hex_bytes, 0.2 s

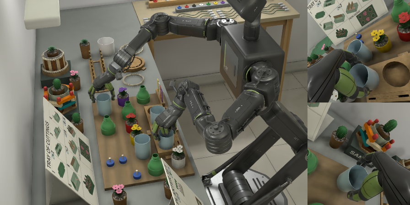R -276 1202 1689, 1 100 1, -100 1 -7, 72, tips 15 4 125, 24 92 126, 6 91 126, -10 40 64, -21 39 57. L 1 1201 1422, 1 100 -1, 89 0 45, 57, tips 15 -7 125, 24 -79 125, 6 -80 126, -10 -42 58, -22 -41 53. Base. Camera 1301, -2 59 81, 100 4 0

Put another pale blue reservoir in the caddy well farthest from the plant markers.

8038028178008008003AB8017E08048008008007FF8108008008008177FD7FA81C8008008008008008008E8800800800800800800800800800800800800800800800800800800
